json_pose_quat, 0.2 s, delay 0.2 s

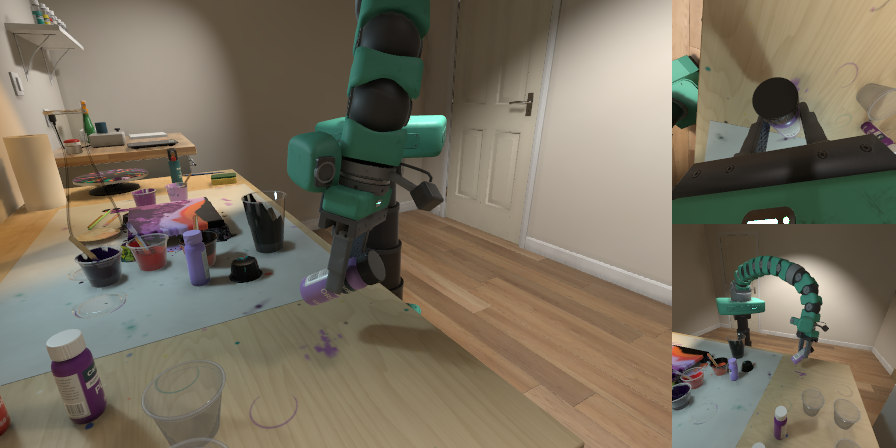R 766 109 92, 11 -19 -97, 98 -11 14, 40. Camera 1168 242 316, -89 -31 -34, -32 95 -4
{"arm": {"position": [0.766, 0.109, 0.092], "rotation": [0.110, 0.746, 0.657, -0.021], "gripper": 0.040}}

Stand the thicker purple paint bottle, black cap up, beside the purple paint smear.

{"arm": {"position": [0.780, 0.116, 0.093], "rotation": [0.022, 0.788, 0.608, 0.094], "gripper": 0.035}}
